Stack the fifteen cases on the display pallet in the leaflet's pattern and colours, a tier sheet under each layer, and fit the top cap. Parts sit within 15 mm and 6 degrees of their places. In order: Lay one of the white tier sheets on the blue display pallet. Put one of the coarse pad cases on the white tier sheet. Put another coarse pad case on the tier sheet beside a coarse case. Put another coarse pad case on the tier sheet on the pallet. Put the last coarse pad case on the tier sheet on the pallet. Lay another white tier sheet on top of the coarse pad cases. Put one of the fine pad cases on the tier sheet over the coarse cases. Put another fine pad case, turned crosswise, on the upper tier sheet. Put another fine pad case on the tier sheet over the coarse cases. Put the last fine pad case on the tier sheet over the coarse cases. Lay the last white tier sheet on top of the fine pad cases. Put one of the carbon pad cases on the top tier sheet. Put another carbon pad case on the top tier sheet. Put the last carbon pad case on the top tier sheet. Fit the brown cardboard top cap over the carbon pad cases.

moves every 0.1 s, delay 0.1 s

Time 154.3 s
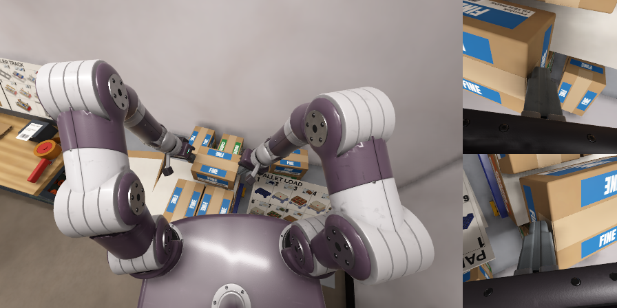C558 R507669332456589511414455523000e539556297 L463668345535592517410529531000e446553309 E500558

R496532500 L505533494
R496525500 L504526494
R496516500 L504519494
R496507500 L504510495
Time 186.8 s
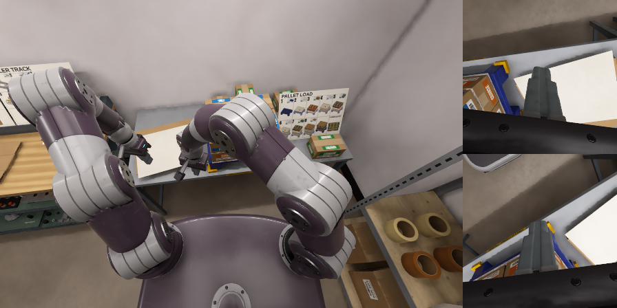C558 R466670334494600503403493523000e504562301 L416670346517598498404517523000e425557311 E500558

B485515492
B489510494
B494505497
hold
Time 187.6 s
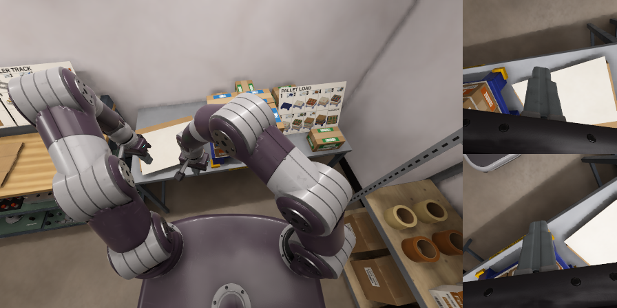C558 R466670334494600503403493523000e504562301 L415670346517598498404517523000e425557311 E500558

hold
hold
hold
R508501500 L501503500501502502528
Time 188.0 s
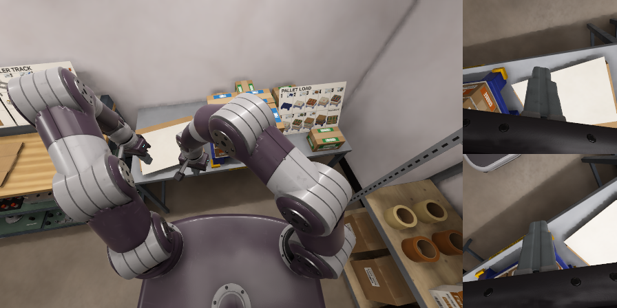C558 R466670334494600503403493523000e504562301 L415670346517598498404517523000e426557312 E500558

R517503500499499500500 L501507502502505504500
R527505500498498500500 L502512503504508507500
R536508500498497500500 L502517504505511509500
R544510501498497499500 L502521506506513511500
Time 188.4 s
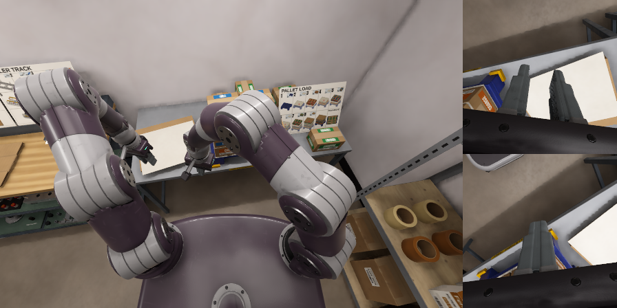C558 R472672334494600501403494521000e508561303 L416673347512599499405511530028e427558313 E500558

R549511502498497499500 L502524508507514511500
R552512503497497499500 L503527510509513510500
R554513503497496499500 L505529510511513508500
R555513504497496499500 L505530510513513507500
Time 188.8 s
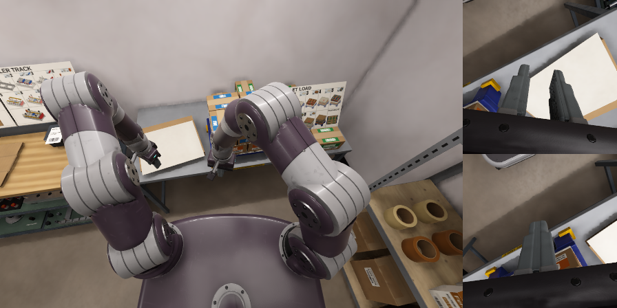C558 R495678335494600496401495516000e519561309 L416686351496599510414491550028e429566320 E500558

R555514504497496498500 L505530510514512508500
R554513504497496498500 L505530511514512508500
R552513504497496498500 L505530511513512508500
R549512505498497498500 L505529510513512509500
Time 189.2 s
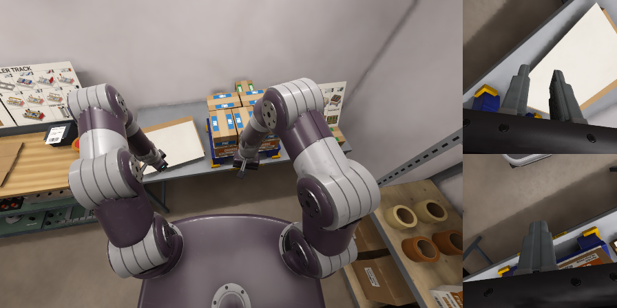C558 R518683338495599491401496510000e531564316 L417700356489595530426472561028e429579326 E500558

R546511506498497498500 L504529510513511510500
R542510505498497498500 L504528509513511512500
R538510505498497498500 L504526509513510513500
R535509504498497498500 L503525508513509513500
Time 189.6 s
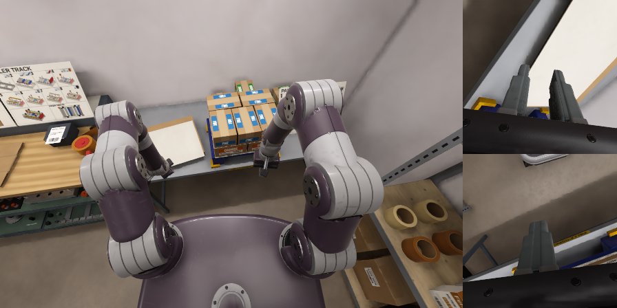C558 R536688340497599487400497506000e542568321 L419713361481585549444450566028e431597330 E500558

R532507505 L503524508513508512500
R528506504499498498500 L503522509514507512500
R525506504499498498500 L503521508514507513500
R522505503499498499500 L503520507515506513500
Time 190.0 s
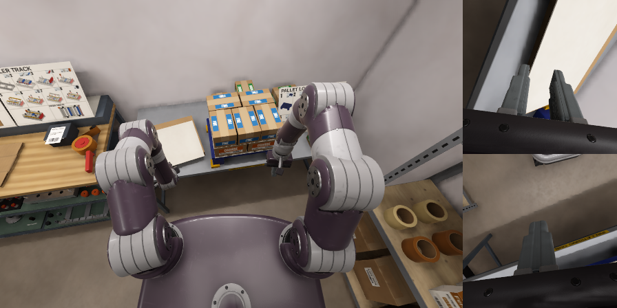C558 R549692342498599484400499502000e550572324 L420723366473570566462429560028e435617331 E500558

R519504503 L503518506516504512500
R516504503499499499500 L503516506517504511500
R513503502 L502514506517503510500
R510502501500499499500 L502511505517502510500
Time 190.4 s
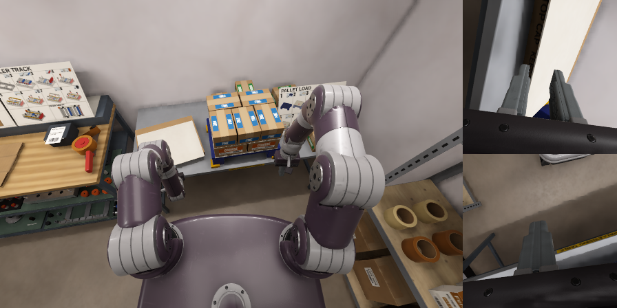C558 R557694344499598483400499500000e554574325 L421731369468548582480412544028e439638327 E500558

R507501501500499499500 L502509504517502509500
R505500500 L501507502516501507500
R503500499 L501504501514500506500
L501501500512500504500
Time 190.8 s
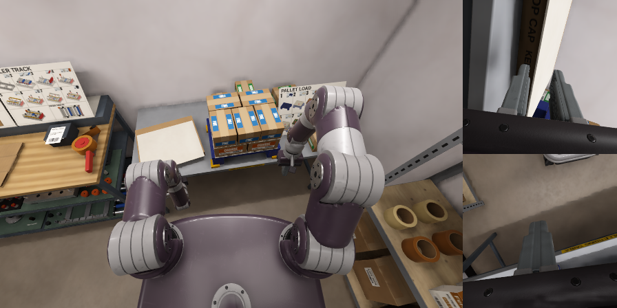C558 R560695345500598483400500499000e556575326 L422735371465523591492403522028e442655319 E500558

L500500500509500503500
L500500499505500502500
hold
hold
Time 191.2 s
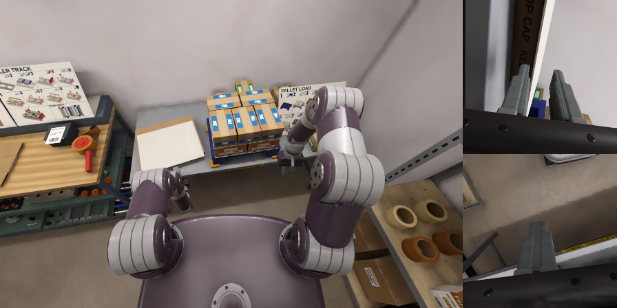C558 R560695345500598483400500499000e556575326 L422736372465512593496401511028e443661316 E500558

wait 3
R499499500 L499500500
L498500500
L499499499
hold
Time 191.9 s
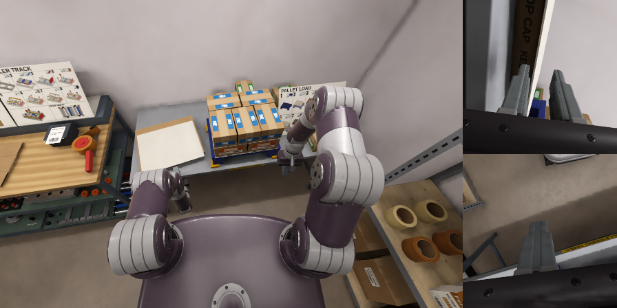C558 R559695345500598482400500500000e555575326 L422736372465512593496401511028e443661315 E500558

hold
L497501506
L494503514
L492503518
L491503519
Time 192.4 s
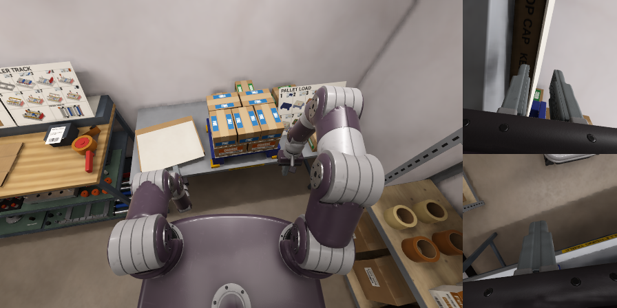C558 R559695345500598483400500499000e555575326 L420737376465512593496401511028e441662315 E500558

L493502518
L495501515
L497500508
hold
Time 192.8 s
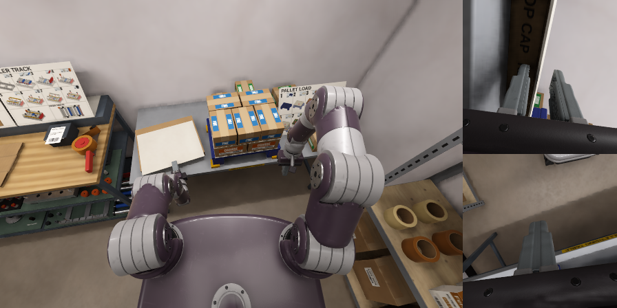C558 R559695345500598483400500499000e555575326 L417738383465512593496401511028e441664315 E500558

hold
L500499499500500500472
hold
hold
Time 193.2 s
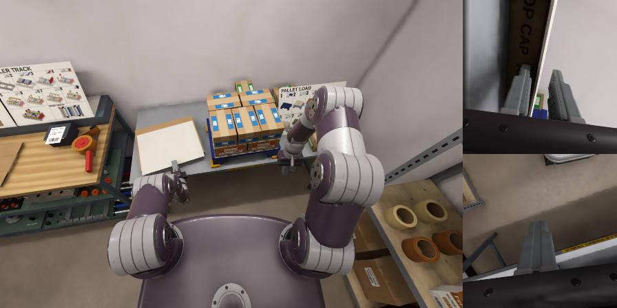C558 R559695345500598483400500499000e555575326 L417738383465512593496401511004e441664315 E500558

hold
hold
L500496498500500500500
L500491498501500500500
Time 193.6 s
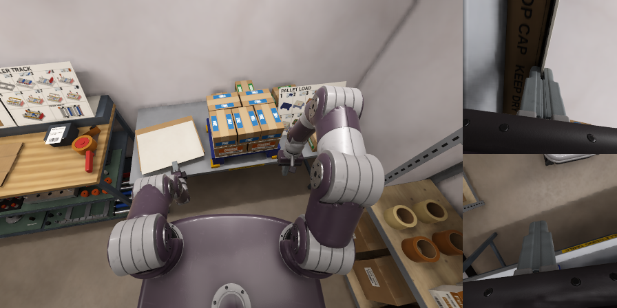C558 R559695345500598483400500499000e555575326 L417738384465510593496401509003e441665314 E500558

L501486498503500501500
L501483497505500502500
L500482498506500502500
L500486499505500502500
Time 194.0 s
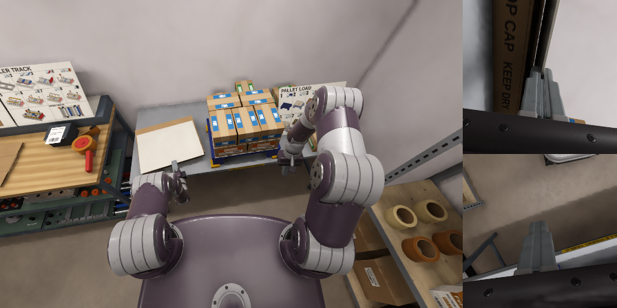C558 R559695345500598482400500499000e555575326 L417732382465504593499400504002e440662316 E500558

L500491499
hold
L500498499501500500500
hold
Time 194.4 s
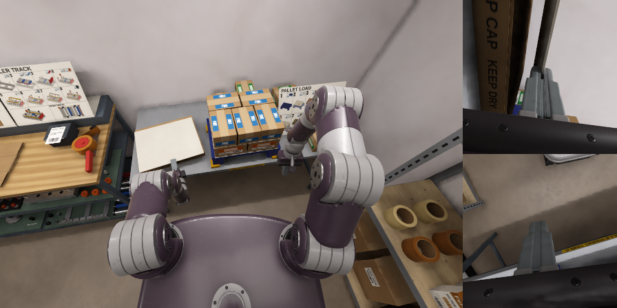C558 R559695345500598482400500499000e555575326 L417729382465501593500400501002e440661316 E500558

L501498500
L502491500
L504481499
L507468500
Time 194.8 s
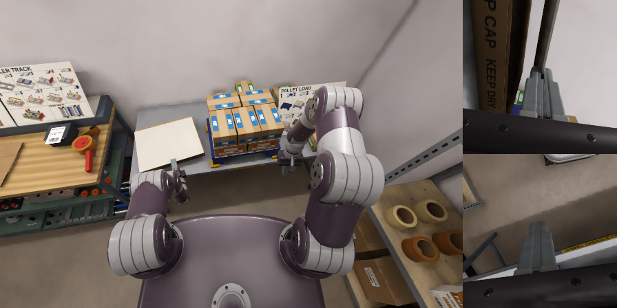C558 R559695345500598482400500499000e555575326 L418727382464501593500400501002e441657319 E500558

L509458501
L510450501502501501500
L511446501
L512444502
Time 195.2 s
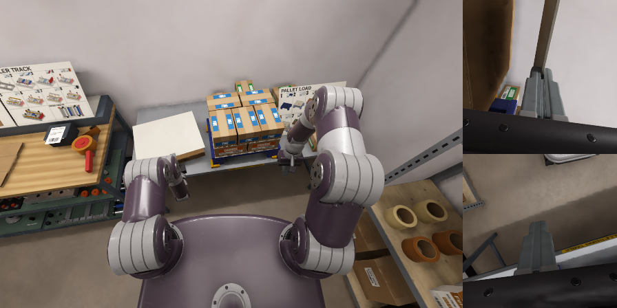C558 R559695345500598482400500500000e555575326 L421709382465501594500400501002e443637326 E500558

Re500500499 L512444502e510448515
L512444501501501500500
L512445501
L514451501502501501500
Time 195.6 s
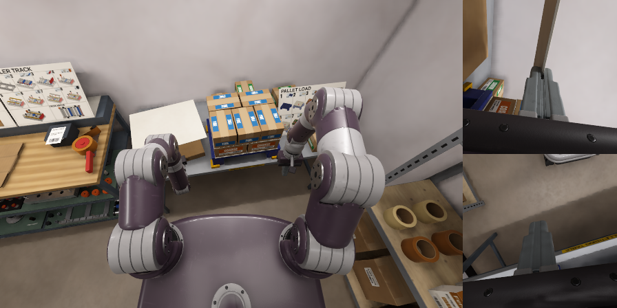C558 R559695345500598482400500499000e555576326 L426689383466501594499400501002e446620331 E500558

L519457502
L528471502502501500500
L539484503501502500500
L548494504501503501500
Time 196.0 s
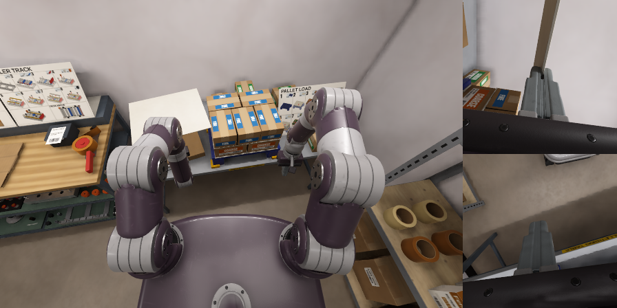C558 R559695345500598482400500499000e555576326 L437671384467500594499400500002e459603330 E500558

L553497504501504501500
L555499503500504500500
L555499503500503500500
L555498504500503500500
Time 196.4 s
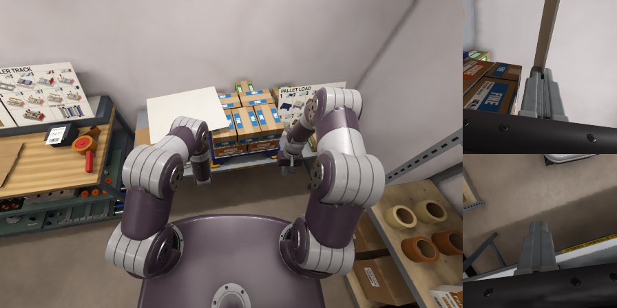C558 R559695345500598482400500499000e555576326 L460671386471500596500400500002e478603326 E500558

L555499503500504500500
L554499503500504500500
L554499504501504500500
L554499504500504500500
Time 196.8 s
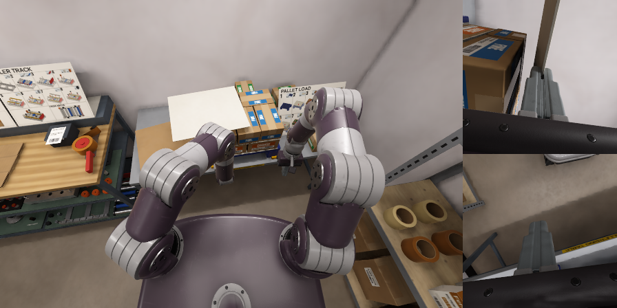C558 R559695345500598483400500499000e555576326 L484671388475500597500400500002e493604320 E500558

L554498503500504500500
L554498503
L552499503500503500500
L545504502500504500500
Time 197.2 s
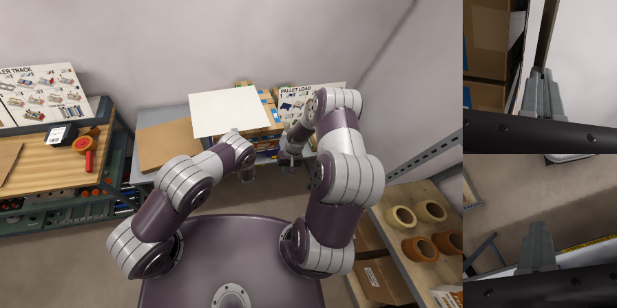C558 R559695345500598483400500499000e555576326 L508670390479500598500400500002e504607314 E500558

L534508502
L520512501501502500500
L509514500500502500500
L502508499
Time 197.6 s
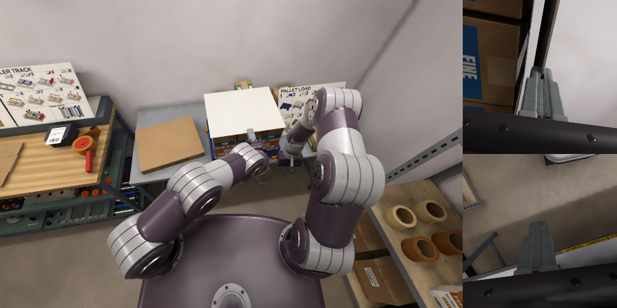C558 R559695345500598483400500500000e555576326 L521674391482500598500400500002e508614312 E500558

L499502499
hold
hold
hold
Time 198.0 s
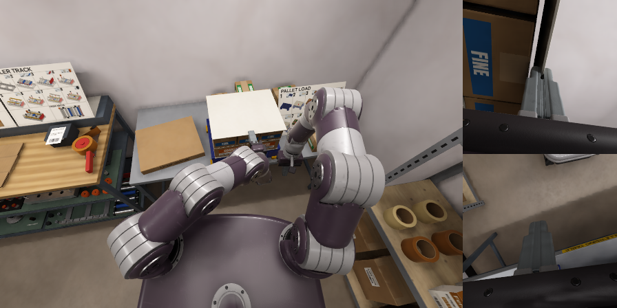C558 R559696345500598483400500499000e555576326 L522677391483500599500400500002e508616312 E500558

hold
L498498499
hold
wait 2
L500502499501499500500
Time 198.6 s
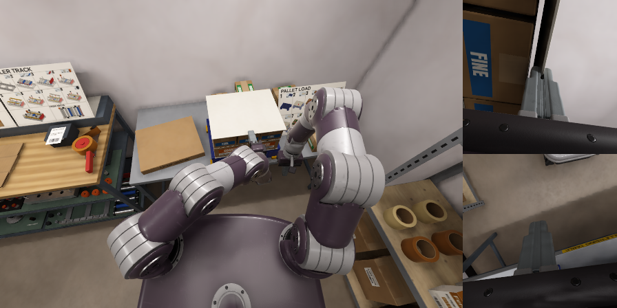C558 R559695345500598483400500499000e555576326 L521676391483500599500400500002e508616312 E500558

L501505499
L502506499
L503504498500499500519
L501502498
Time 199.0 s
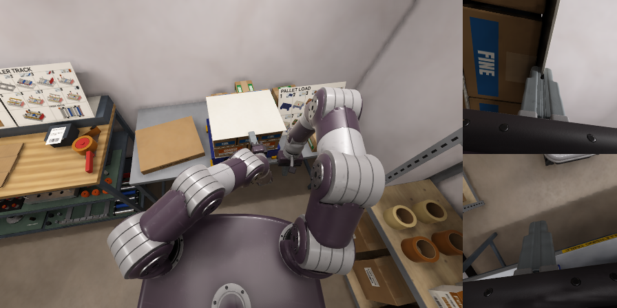C558 R559696345500598483400500500000e555576326 L523679391481500598500400500014e508619311 E500558

hold
hold
L499499498
L500499491
L502499484
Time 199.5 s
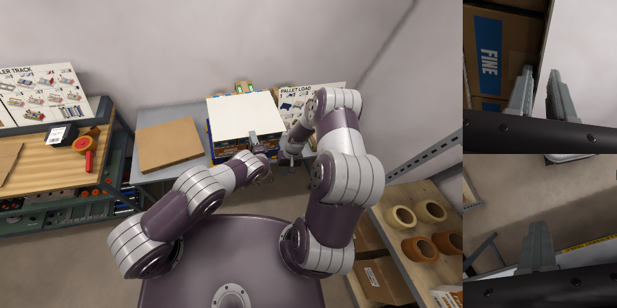C558 R559696345500598482400500499000e555576326 L523679390481500598500400500021e509619311 E500558

L503499482
L502499484
L500498490
R499499499 L499499497
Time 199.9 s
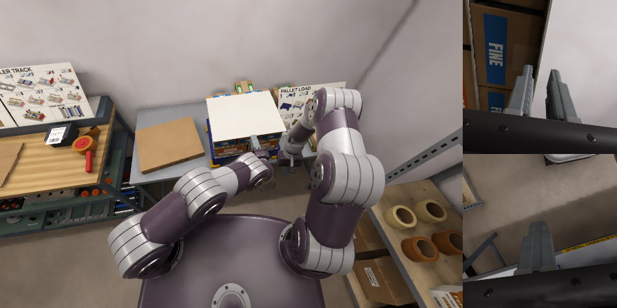C558 R559695345500598483400500500000e555576326 L524679384481500598500400500021e511618308 E500558

hold
L499499499500500500479
hold
hold
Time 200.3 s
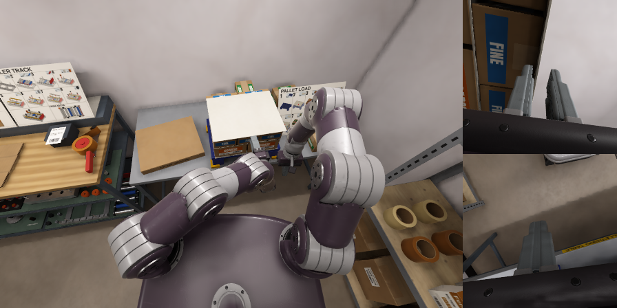C558 R559696345500598482400500499000e555576326 L524679384481500598500400500000e511618307 E500558

hold
L499499500
L498498505
L497497511
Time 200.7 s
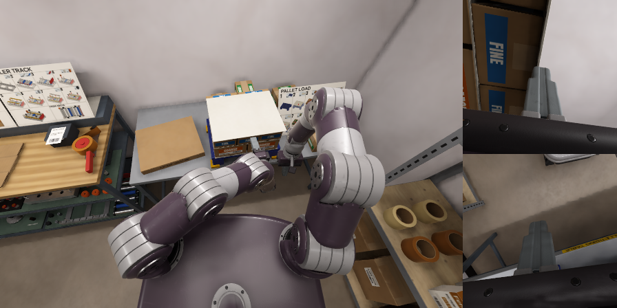C558 R559695345500598483400500499000e555576326 L524679385481500598500400500000e511618308 E500558

L496497514
L496498515
L496499514
L496498511
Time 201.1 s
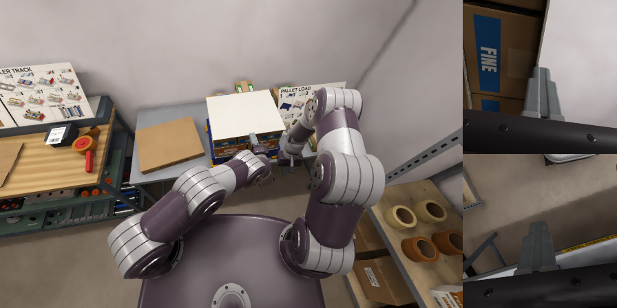C558 R559695345500598483400500499000e555576326 L523679391481500598500400500000e509619311 E500558

L498492501
L501486492
L501480490
L500477493
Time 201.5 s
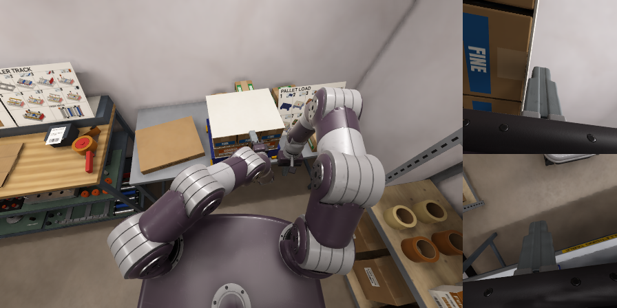C558 R559696345500598482400500499000e555576326 L523674390481500598501400500000e509614311 E500558

L499484497
L499494499
hold
hold
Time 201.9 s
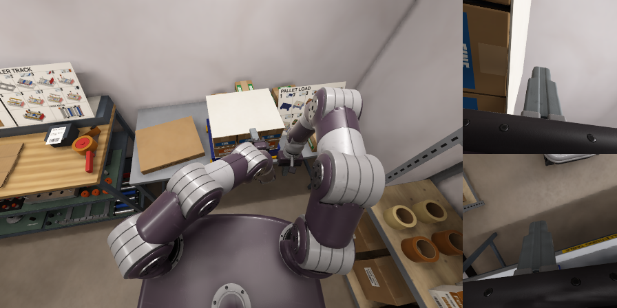C558 R559695345500598482400500500000e555576326 L523670390481500598500400500000e509610311 E500558

R498497501 L498499499498502500500
R496495504501500501500 L497499499495505500500
R493492508502500502500 L496499499492507500500
R492490511502501503500 L495500499489509499500
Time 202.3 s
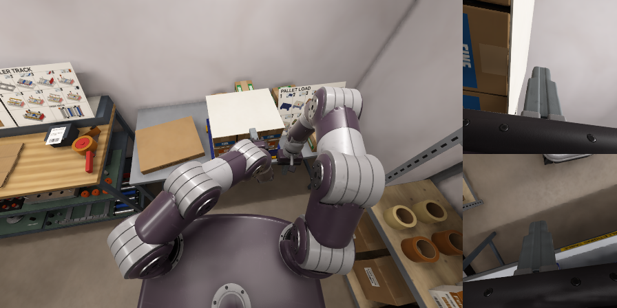C558 R558694347499599484400498500000e554575325 L522670390488507599501400507000e507605311 E500558

R491489513502501504500 L494500499487509496500
R490488514502501504500 L493500499486509494500
R490488514502501504500 L493500498485507492500
R491488513502500504500 L493500497485506490500
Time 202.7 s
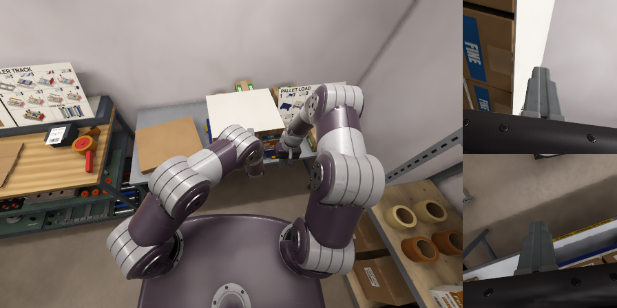C558 R554689353493599486400493501000e554573325 L520670389502527596495404527000e501592313 E500558

R491489512502500503500 L493500497485505489500
R492490512502501503500 L493500498485503488500
R492490511502501503500 L493500498486502488500
R493490511502501503500 L494499498486501487500
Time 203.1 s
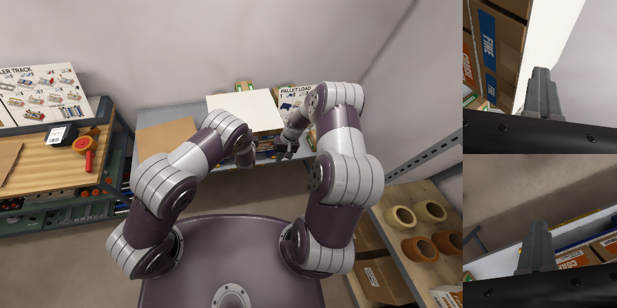C558 R551685358488599489401488502000e553572325 L518671388513545588480414547000e493582315 E500558

R493491510502500503500 L494499497486500487500
R493491509502500503500 L494499497487499487500
R493491509502501503500 L494499497487498486500
R493492509 L494499497487498486500
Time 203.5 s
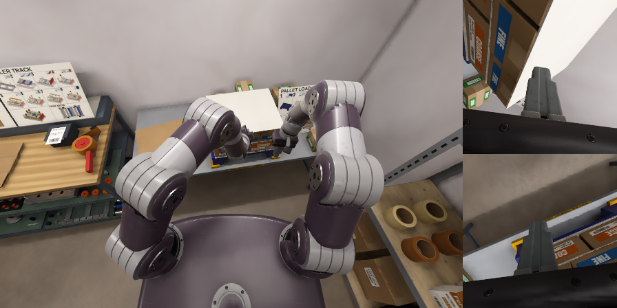C558 R548682363484598492401484502000e553571325 L515671388523558578464431562000e486575316 E500558

R493492509501500502500 L494498497486497487500
R494492509502500503500 L494498497486496488500
R494492508502500503500 L493499497486495490500
R494492508502501502500 L492499497486493491500
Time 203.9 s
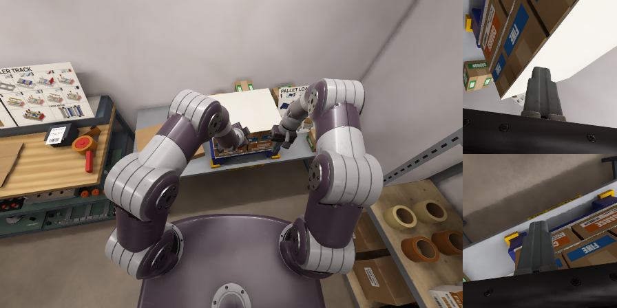C558 R546678367480598494402480502000e553570325 L513671387530568567449452571000e480571317 E500558

R493492509501501502500 L492498498486490493500
R493492509501500503500 L492498498486489496500
R494493508502500503500 L491499497486488497500
R495493508502500502500 L491498497486487498500
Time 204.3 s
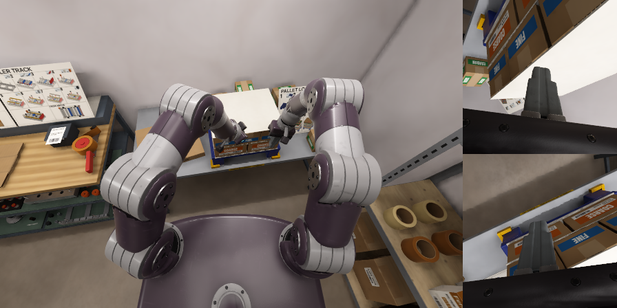C558 R543676371477597496403477502000e552570326 L509670386526579556434472570000e478568317 E500558

R494492507501500502500 L491498497486488498500
R494493507501500502500 L491499497486488498500
R495493507502500502500 L491498497487487498500
R495494506 L491498496487486499500
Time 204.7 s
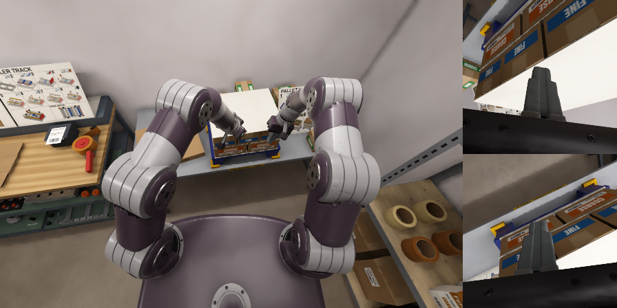C558 R541673375474597498403474502000e552570326 L506670385519588543421488560000e477566318 E500558

R496494505501501502500 L491498496487486499500
R496494505501501502500 L491498497488486499500
R496494505501500502500 L492499497488487498500
R496495505 L492498497487487497500
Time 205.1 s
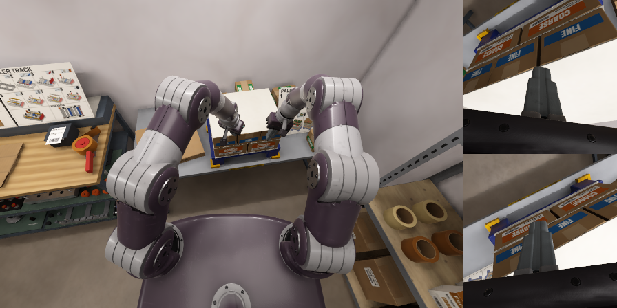C558 R539671378471596499404471502000e552570326 L502670384514595529410500543000e476567320 E500558

R496496504501500501500 L493498496487487497500
R497496503501500501500 L493498496488486496500
R497496502501500501500 L493497496488486496500
R498497502 L493497496488487497500
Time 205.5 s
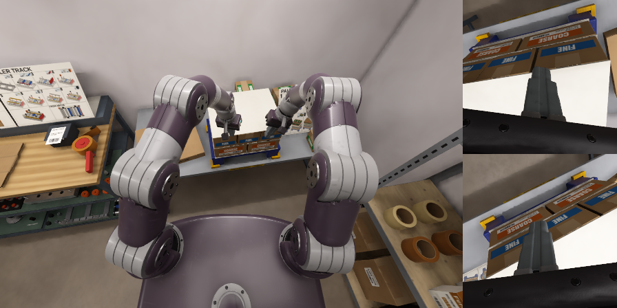C558 R538669379470595500405470502000e551570326 L499669382515598513403512522000e473569323 E500558

R498497502501500501500 L494498497489488498500
R498497501 L495498497490489498500
R499498500 L496498497493491498500
R499498500 L497499498496494499500
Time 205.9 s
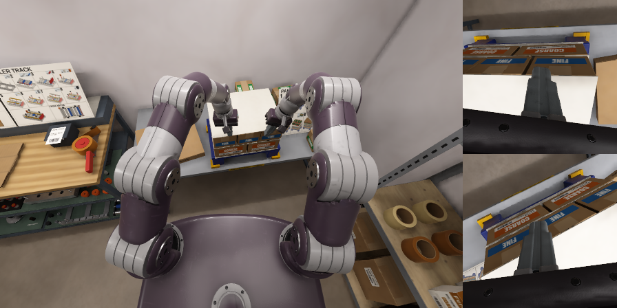C558 R538669380469595500405469501000e551570326 L498668381517599501402517504000e471571326 E500558

hold
L500499499499500500500
L500499498
hold
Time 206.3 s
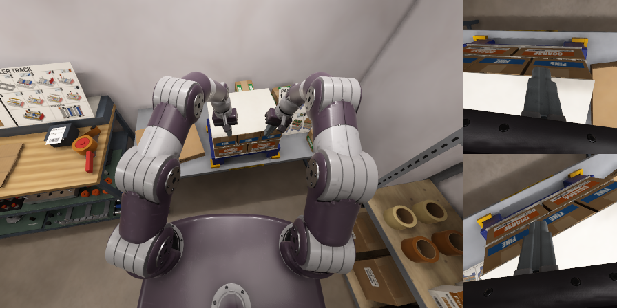C558 R538669381469595500405469501000e551570327 L497668381517599500401517502000e471572327 E500558

hold
B503499501
B510497502
B517495503
B523492505
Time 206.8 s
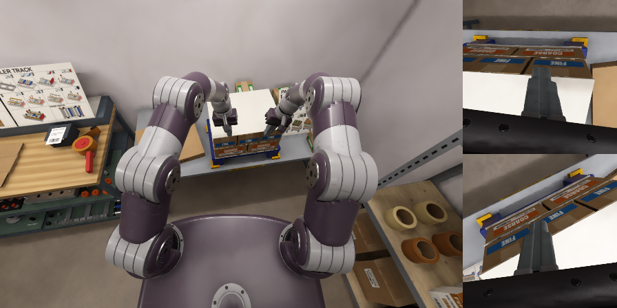C558 R538668382469595501405469501000e552571330 L498668382517599500402517502000e472572330 E500558

B529490506
B536489507
B542487508
B546485509
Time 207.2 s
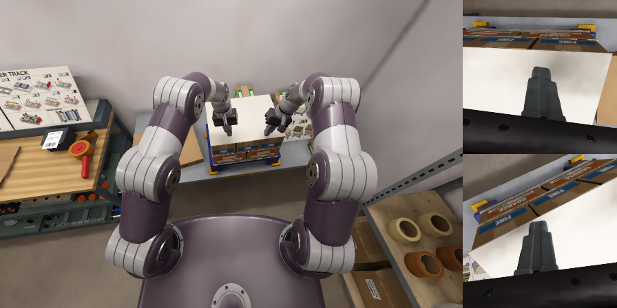C558 R538669381469595501405469501000e552571330 L497668382517599500401517502000e472572330 E500558

B550484510
B555483511
B558482512
B560481513
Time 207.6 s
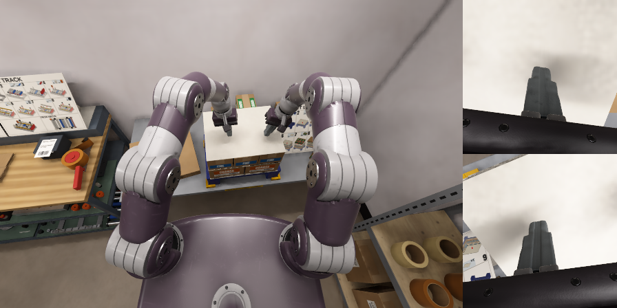C558 R538668381469595501405469501000e552571331 L497668382517599500401517502000e472572331 E500558

B561480513
B562480512
B562481512
B562481513
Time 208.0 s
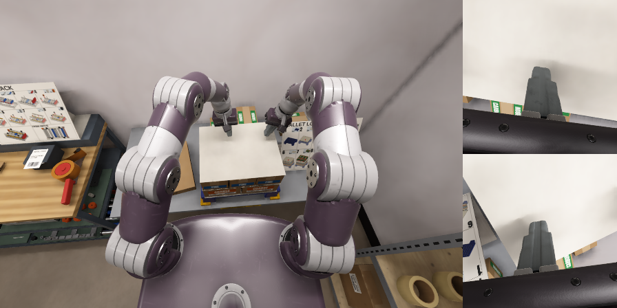C558 R537669381469595500405469501000e552570330 L497668381517599500401517502000e472571330 E500558

B560481512
B558482511
B555483511
B551484511
